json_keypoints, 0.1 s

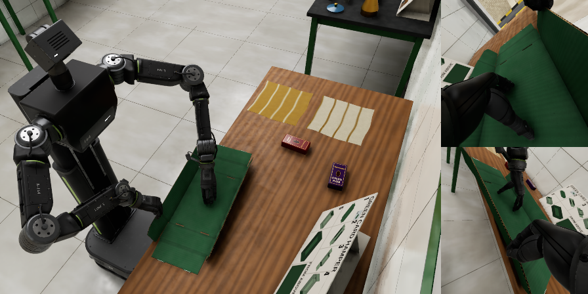R 386 -102 866, 0 0 -100, 82 58 0, 0, tips 13 34 105, 18 41 105, 4 35 101, -10 43 102, -24 44 92. L 504 88 814, 0 0 -100, -46 89 1, 81, tips 12 11 103, 18 -89 104, 3 -90 105, -11 -90 102, -24 -88 86. Base. Camera 1017 -612 2075, -34 56 -75, 89 45 -7
{"right": {"points": [385.7, -102.0, 986.3, 377.9, -107.4, 866.2, 394.2, -95.8, 866.3], "thumb": [13.0, 34.1, 104.5], "index": [17.9, 40.9, 105.1], "middle": [4.1, 35.1, 101.2], "ring": [-10.5, 43.1, 102.3], "little": [-23.6, 43.9, 92.0]}, "left": {"points": [504.4, 87.2, 934.3, 480.7, 132.3, 814.6, 527.3, 43.1, 814.1], "thumb": [12.2, 10.8, 103.1], "index": [17.7, -89.3, 104.1], "middle": [2.7, -89.8, 104.6], "ring": [-10.5, -90.1, 102.1], "little": [-23.6, -87.9, 85.7]}, "base": [0.0, 0.0, 0.000]}

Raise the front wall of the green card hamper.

{"right": {"points": [386.0, -101.5, 996.6, 377.8, -106.8, 876.6, 394.2, -95.2, 876.7], "thumb": [13.0, 42.9, 101.5], "index": [17.5, 37.8, 104.0], "middle": [3.0, 40.8, 104.4], "ring": [-10.4, 42.1, 101.4], "little": [-22.7, 44.7, 91.9]}, "left": {"points": [506.2, 87.6, 930.8, 481.1, 134.2, 812.0, 528.2, 45.3, 809.8], "thumb": [12.2, 10.9, 103.1], "index": [17.7, -89.0, 104.3], "middle": [0.0, -86.8, 105.5]}}
